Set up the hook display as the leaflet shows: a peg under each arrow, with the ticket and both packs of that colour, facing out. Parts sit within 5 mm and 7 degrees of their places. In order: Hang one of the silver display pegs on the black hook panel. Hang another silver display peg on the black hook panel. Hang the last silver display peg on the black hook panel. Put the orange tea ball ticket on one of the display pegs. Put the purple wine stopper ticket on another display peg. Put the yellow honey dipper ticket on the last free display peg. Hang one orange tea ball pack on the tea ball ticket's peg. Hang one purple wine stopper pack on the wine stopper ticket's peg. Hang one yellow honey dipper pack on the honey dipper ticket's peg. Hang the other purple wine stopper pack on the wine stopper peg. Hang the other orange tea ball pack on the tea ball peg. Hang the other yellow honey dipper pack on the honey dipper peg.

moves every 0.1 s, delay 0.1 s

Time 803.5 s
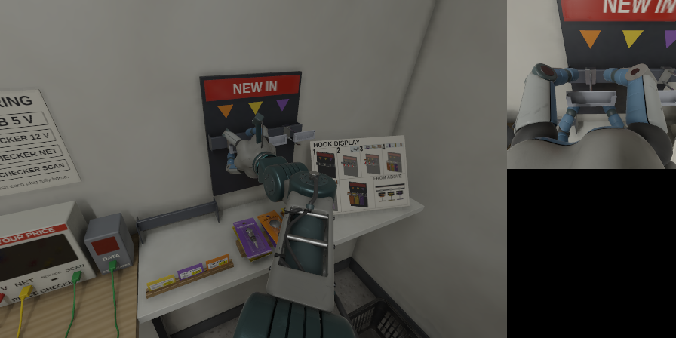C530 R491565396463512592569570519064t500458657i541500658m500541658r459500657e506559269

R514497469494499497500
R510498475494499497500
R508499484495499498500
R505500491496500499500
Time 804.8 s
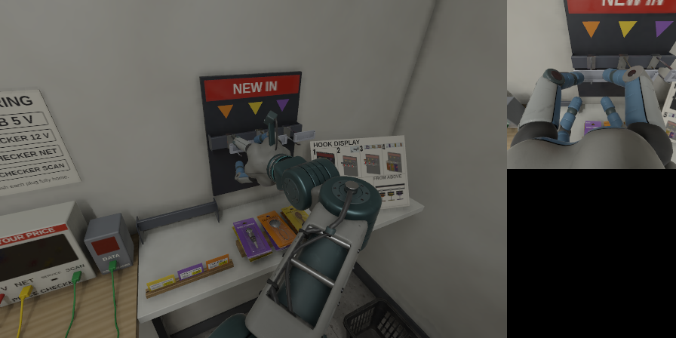C530 R497564382462522590571569513032t500486660i537500663m500537663r461500664e497565266

Rt500544480i489500505m500489505r514500504
Rt500523486
Rt500508494i496500500
Rt500502498i496500498m500491497r504500498
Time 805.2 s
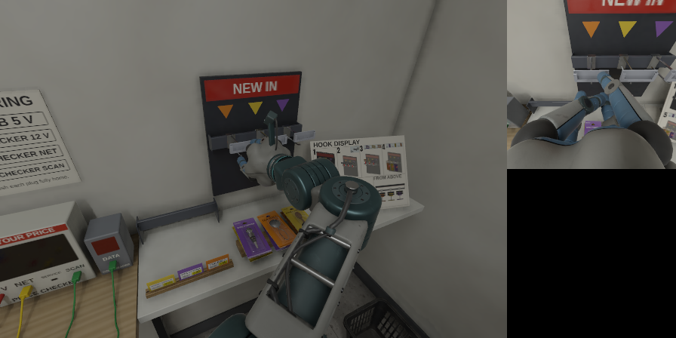C530 R497564382462522590571569513000t500522647i527500668m500534669r473500668e497565266

Rt500497502i494500489m500484488r509500489
Rt500484509i494500471m500486471r507500472
Rt500479510i494500462m500491460r502500462
Rt500481508i500500470m500491464r497500467
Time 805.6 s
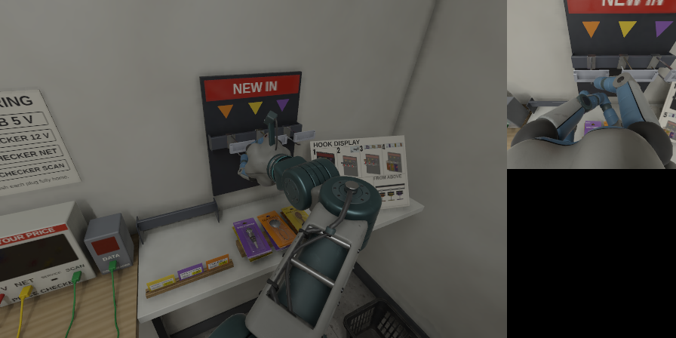C530 R497564382462522590571569513000t500511654i517500645m500527650r483500645e497565266

Ri503500484m500495475r497500483
Rt500495501i504500495m500501491r497500495
Rt500498501i503500497m500502496r499500496
Rt500493501i494500502m500501498r506500502
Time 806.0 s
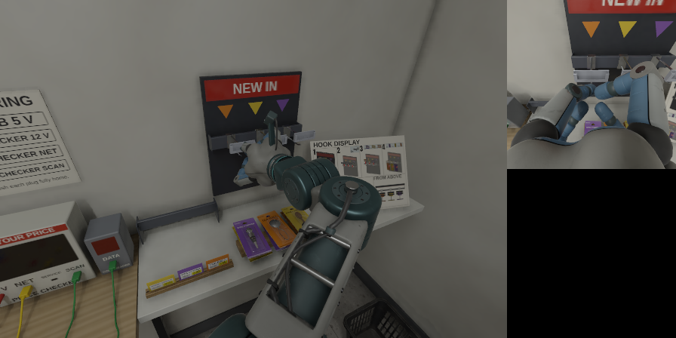C530 R497564382462522590571569513003t500499657i520500628m500522626r479500628e497565266

Rt500489501i494500502r506500502
Rt500489500i494500502r506500502
Rt500473509i495500502m500499500r506500502
Rt500468509i497500503r506500501
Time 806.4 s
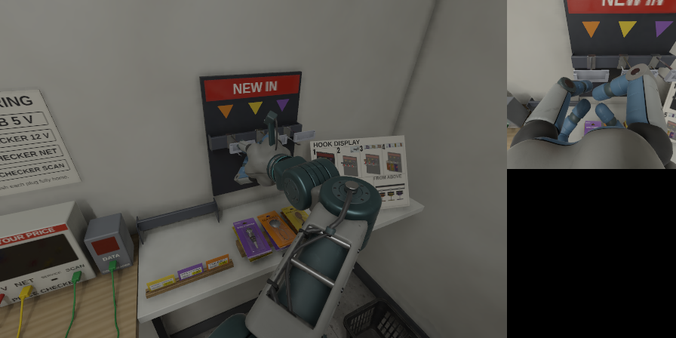C530 R497564382462522590571569513019t500484660i514500631m500522624r486500630e497565266

Rt500468507i499500504r506500501
Rt500467502i501500505r506500501
Rt500466499i502500505r506500501
Rt500467496i503500505r507500501
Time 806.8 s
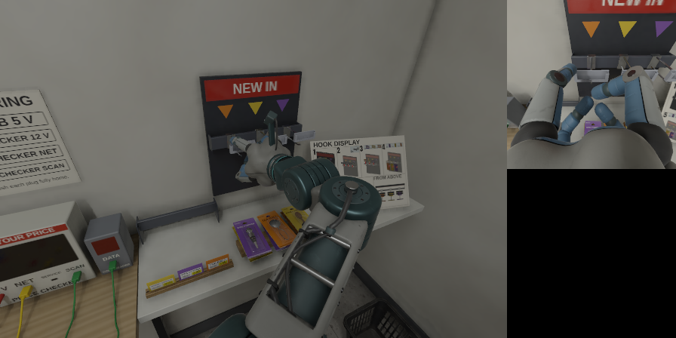C530 R497564382462522590571569513057t500445668i513500635m500521625r493500631e497565266

Rt500472493i503500505r507500501
Rt500478493i503500505r507500500
Rt500481492i504500505r507500500
Rt500482491i504500505r507500500
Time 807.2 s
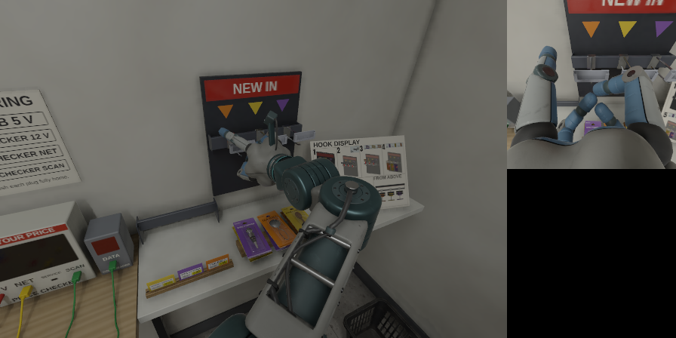C530 R497564382462522590571569513095t500407659i518500642m500521625r502500632e497565266

R500501500t500486492i504500505r507500500
R498506497499498497500t500485490i504500504r507500499
R496514493498497494500t500485489i504500504r507500499
R493524490496495491500t500484487i504500504r505500501
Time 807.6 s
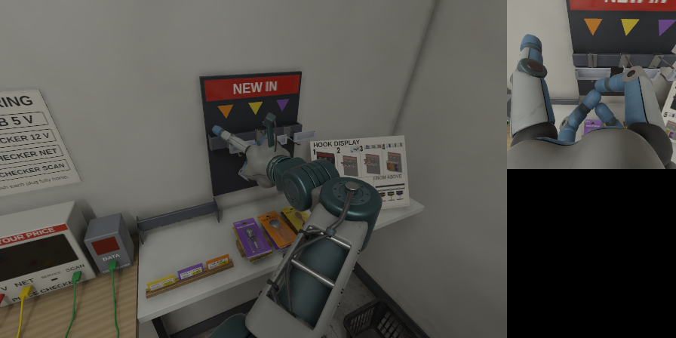C530 R496566381462524589573567513112t500390649i522500647m500521625r509500632e497565266

R489531486494493488500t500487488i504500504r502500502
R488536485493493486500i504500504r499500504
R487538484493493485500i504500504r498500505
R487538483493492485500t500496497i505500504r498500505
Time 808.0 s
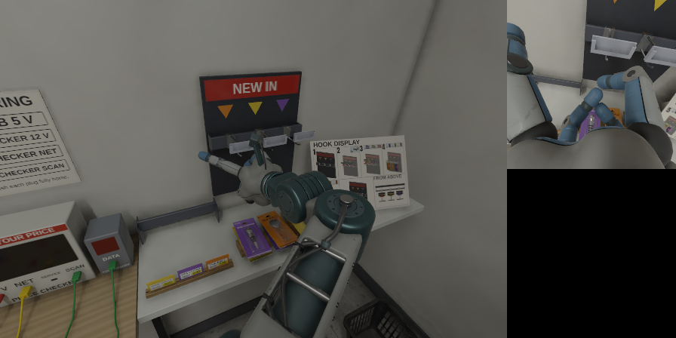C530 R491582374459540582584552516124t500378639i527500652m500521625r511500635e496567262

R488538483492492485500i505500504r498500505
R488539484492492485500i505500503r497500505
R487539484493493485500i504500503r497500505
R487538483493493485500r497500505
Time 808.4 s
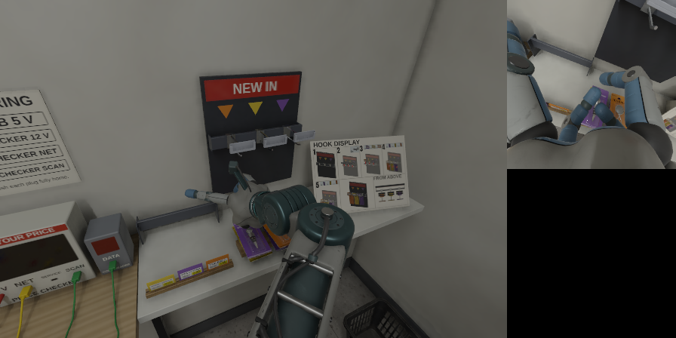C530 R486599367461557572591535522128t500374636i533500657m500521625r508500641e497567255

R487538483493493484500
R487538483493493484500
R487538483493493485500
R488538484493493485500
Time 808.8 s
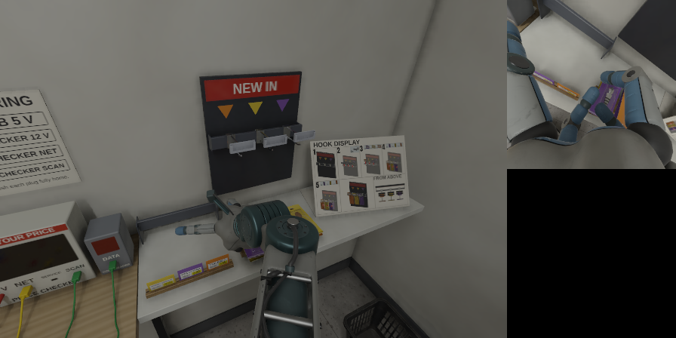C530 R480616360467572561594517530128t500374636i535500658m500521625r506500645e502564250

R488537485493493485500
R489531486494494487500
R491524489496496490500
R495515493497498494500
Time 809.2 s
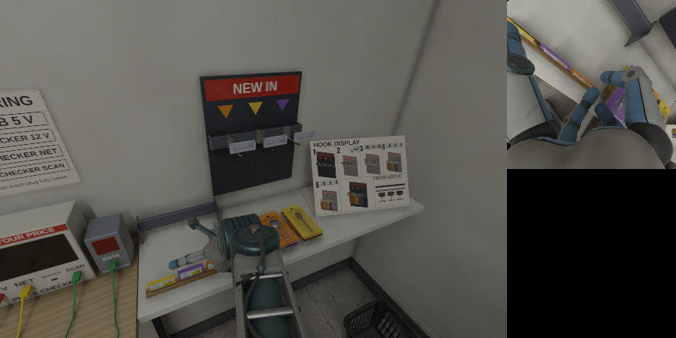C530 R476630354477582552593503538128t500374636i535500658m500521625r506500645e506560252

R497509496498499496500
hold
hold
hold
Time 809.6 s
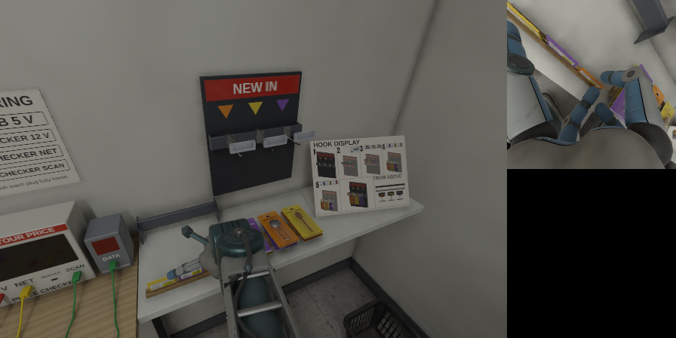C530 R475632353479584550592500539128t500374636i535500658m500521625r506500645e506559253

R499507504
R498515507500499501500
R498520508
R499519505e492495513
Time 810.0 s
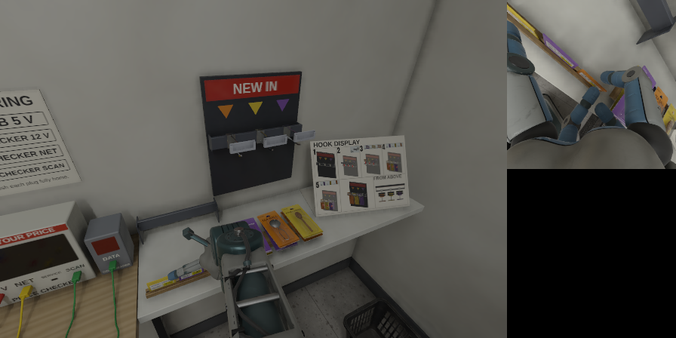C530 R474636355478584550592501539128t500374636i535500658m500521625r506500645e506558255

R499518502e490495510
R499516501e491497508
R500511502e494498507
R499506502e496498505
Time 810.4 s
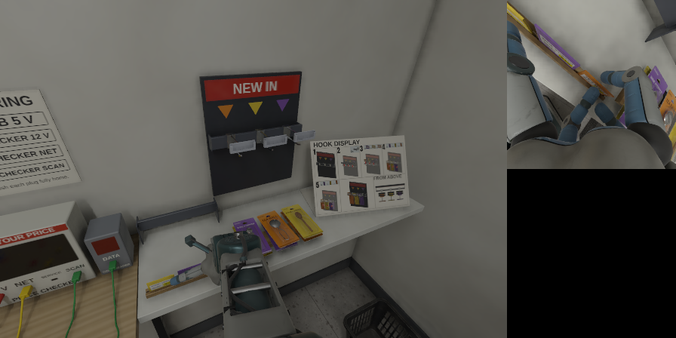C530 R474644356478584550592501539128t500374636i535500658m500521625r506500645e502556261

hold
R500501501
hold
hold
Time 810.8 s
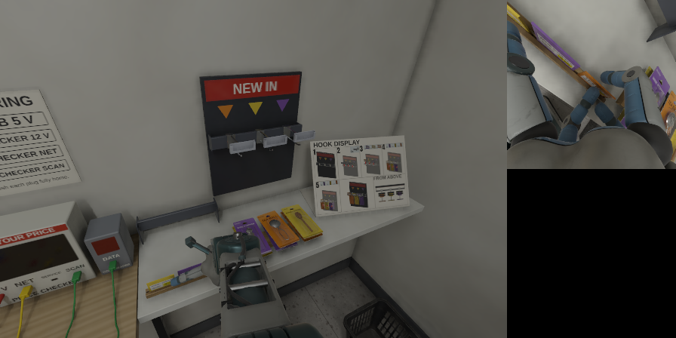C530 R474645357478584550592501539128t500374636i535500658m500521625r506500645e501556262

Ri492500501
Ri493500501
Ri493500501
Ri493500501
Ri493500501
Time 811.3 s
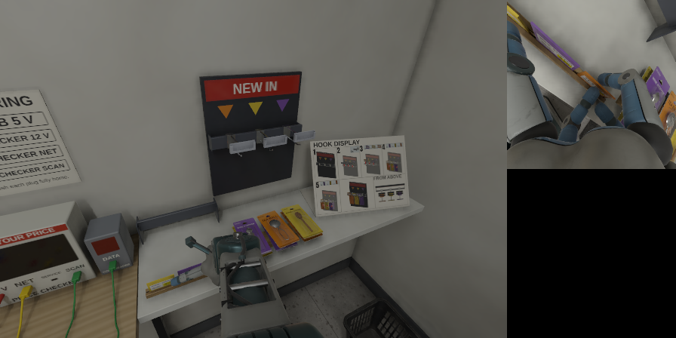C530 R474645357478584550592501539128t500374636i527500659m500521625r506500645e501556262

Ri493500501
Ri493500500
Ri491500499
Ri490500498
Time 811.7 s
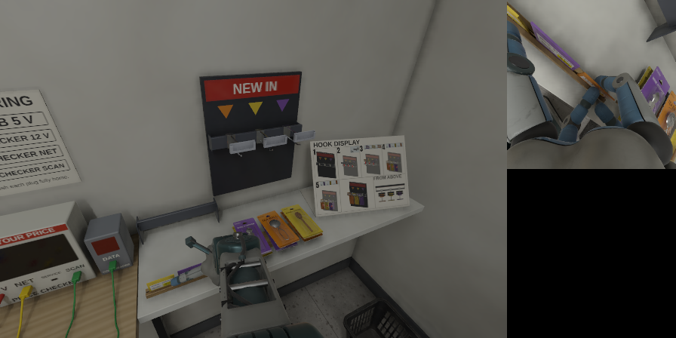C530 R474645357478584550592501539128t500374636i520500660m500521625r506500645e501556262

Ri490500497
Ri488500496
Rr501500498
Rr503500498
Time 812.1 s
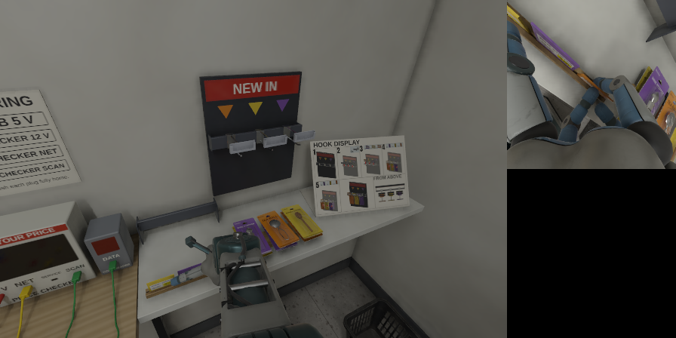C530 R474645357478584550592501539128t500374636i516500660m500521625r504500646e501556262

R500497500r504500497e500496500
R500491500r506500496e500490500
R500482500e500483500
R500476500e500479498
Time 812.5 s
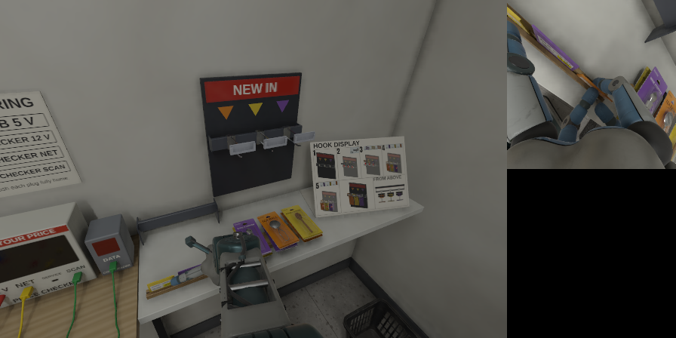C530 R474645357478584550592501539128t500374636i516500661m500521625r504500646e502555262

R500473500e500478497
R500476500e500479499
R500479500e500479500
R501480500e500479501
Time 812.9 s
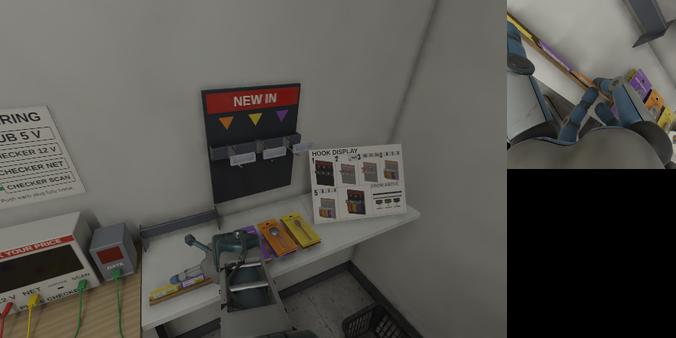C530 R474643357478584550592501539128t500374636i516500661m500521625r504500646e501555261

R501479500e500479500
R500478500e500479500
R500479500e500479501
R500479500e500478501
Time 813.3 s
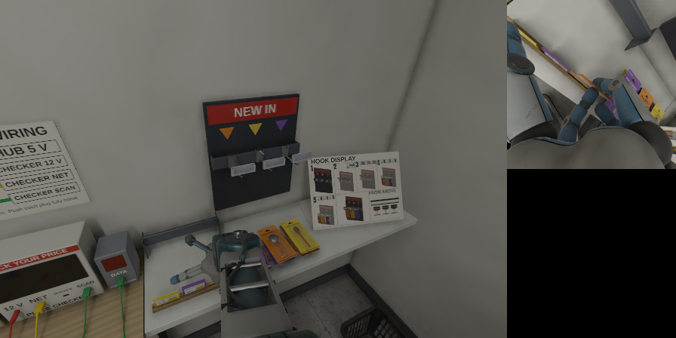C530 R474643357478584550592501539128t500374636i516500661m500521625r504500646e502555261

R500481501e500478502
R500485500e499479504
R500493500e499487503
R500498500
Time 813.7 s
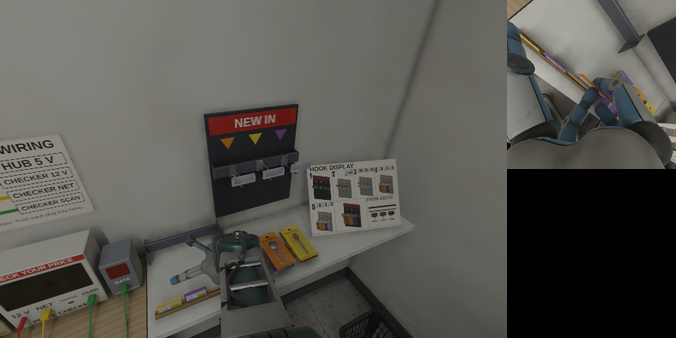C530 R474645357478584550592501539128t500374636i516500661m500521625r504500646e501556262

hold
hold
hold
R504490503
